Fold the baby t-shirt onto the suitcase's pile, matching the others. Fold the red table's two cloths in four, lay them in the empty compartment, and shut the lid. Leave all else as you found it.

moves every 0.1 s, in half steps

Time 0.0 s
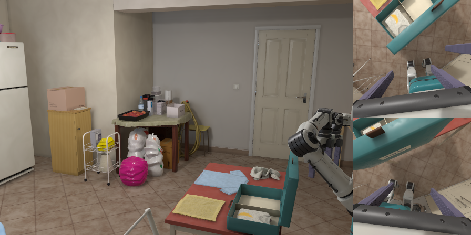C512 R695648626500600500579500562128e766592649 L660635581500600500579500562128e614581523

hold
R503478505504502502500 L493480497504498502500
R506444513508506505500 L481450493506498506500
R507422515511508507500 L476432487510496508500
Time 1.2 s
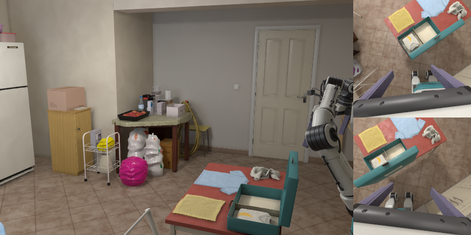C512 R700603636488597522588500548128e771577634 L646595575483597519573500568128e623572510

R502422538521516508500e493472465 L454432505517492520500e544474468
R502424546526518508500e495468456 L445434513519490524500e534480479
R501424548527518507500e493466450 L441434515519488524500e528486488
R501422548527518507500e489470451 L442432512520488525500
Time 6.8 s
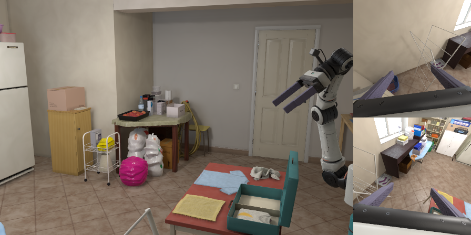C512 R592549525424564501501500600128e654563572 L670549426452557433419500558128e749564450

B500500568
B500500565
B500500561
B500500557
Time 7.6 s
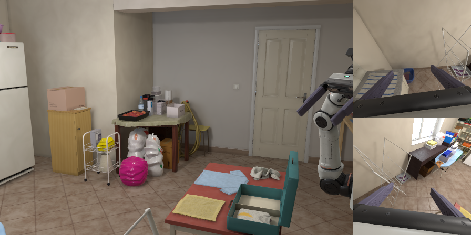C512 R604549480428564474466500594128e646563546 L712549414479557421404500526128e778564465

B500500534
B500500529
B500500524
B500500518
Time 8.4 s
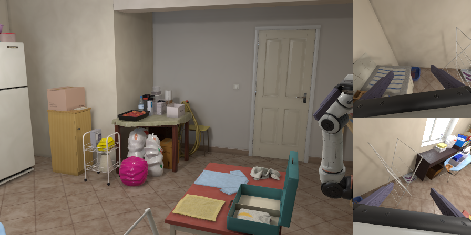C512 R612549467431564467456500590128e646563537 L726549414488557419401501515128e786564472

hold
R500498500 L500498500
R500486500e500486500 L500486500e500486500
R500470500e498470501 L500470500e502470499
R500458500e503460498 L500458500e500458500
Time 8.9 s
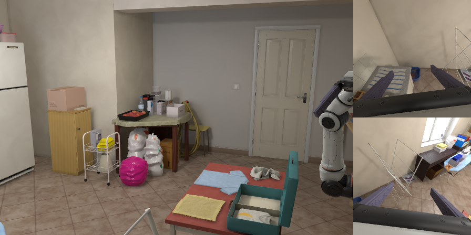C512 R612547467431564467456500590128e646559537 L726546414488557419401501515128e786561472

R500450500e511460491 L500450500e492456502
R500452500e509460492 L500452500e494458501
R500460500e502460499 L500460500e500460500
R500460500e500460500 L500460500e500460500
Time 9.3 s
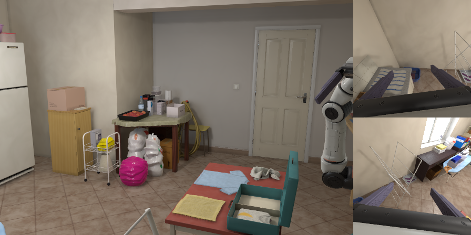C512 R612536467431565467456500590128e648550535 L726536414488557419401501515128e784552472

R500460500e498460501 L500460500e502460499
R500470500e487460510 L500470500e510462497
Re484474512 Le512478497
R500498500
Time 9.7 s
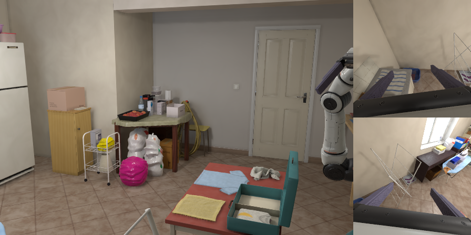C512 R612529467431564467456500590128e646543537 L726529414488557419401501515128e786544472

hold
L500498500
hold
hold
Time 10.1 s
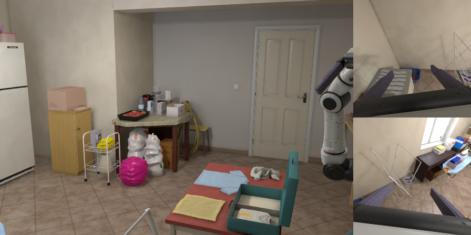C512 R612529467431564466456500590128e646543537 L726529414488557419401501515128e786544472

B502500497
B506500491
B511500484
B516500476
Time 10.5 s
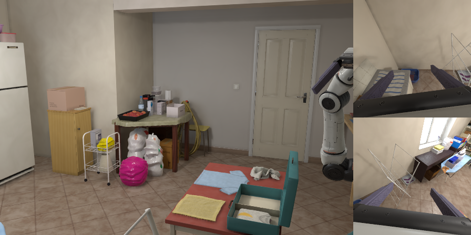C512 R608529468430564469459500591128e645543537 L720528411485557419402501518128e783544468

B520499469
B524499463
L496500500 B528499457
R498500501 B532499450
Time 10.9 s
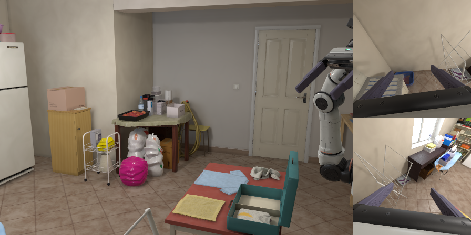C512 R594529473427564478471500596128e640543537 L699528403476557422405501530128e769544453

B536498445
B539498440
L497500499 B542497435
R498500501 B545497431
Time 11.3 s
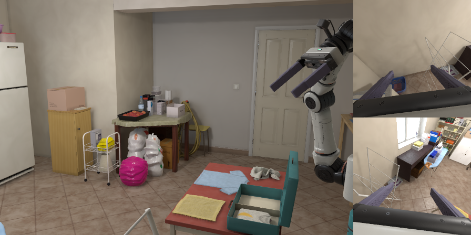C512 R574529484424564492489500599128e631543538 L663529395461557428412501548128e743544432

B547497427
B549497424
L498500501 B550496422
B552496420
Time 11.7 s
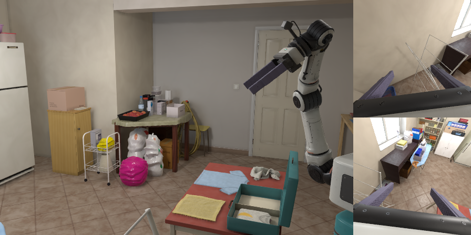C512 R555529500424564508510500599128e622543541 L624529394447557437424501565128e706544412

B553496418
R499502503500502500500 B553496417
B553496418
B553496419
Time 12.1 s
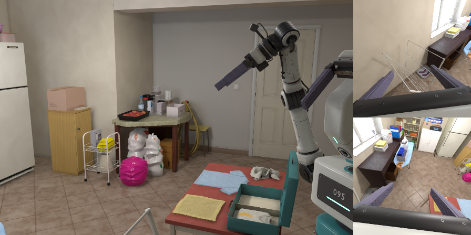C512 R537529524429564527536500593128e612543548 L577529405433558453443501582128e660544401

B552496419
R498500501 B550496421
B549496424
B547497427
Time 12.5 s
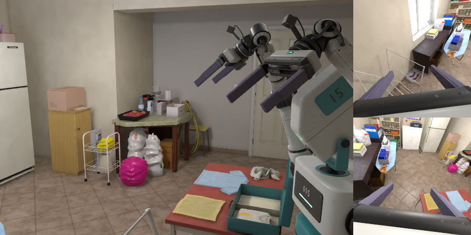C512 R526529555439564546560500580128e604543556 L532529429423557473467501594128e616544402

B545497430
B542497434
B539498439
B536498445
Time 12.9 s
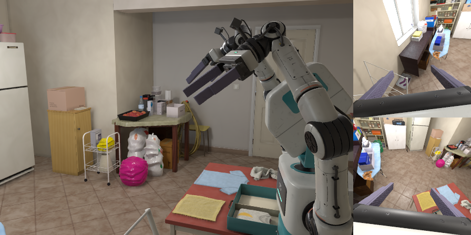C512 R523529579449564557574500567128e600543564 L504529454419558488486501599128e580544411

B533499450
R501498497 B529499456
B524499462
L503498498 B520499468
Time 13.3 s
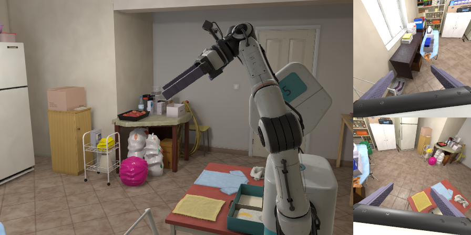C512 R523529594457564563582500557128e597543569 L488529473418558499499501600128e557544422

B516500475
R502500499 B512500482
R498500497500498500500 L501500495 B507500490
hold
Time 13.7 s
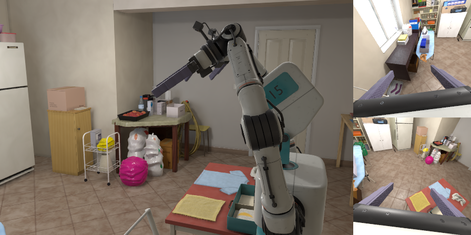C512 R523529599459565565585500553128e597543572 L483529480418558503504501600128e547544427

hold
hold
hold
hold
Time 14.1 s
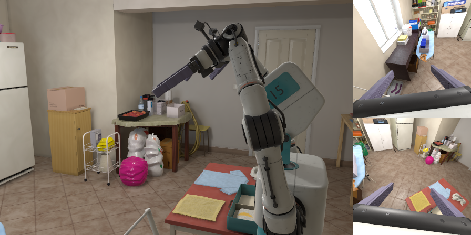C512 R523529599459564565584500554128e597543572 L484528479418557503504501600128e548544426

hold
L500500500
hold
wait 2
B504500500
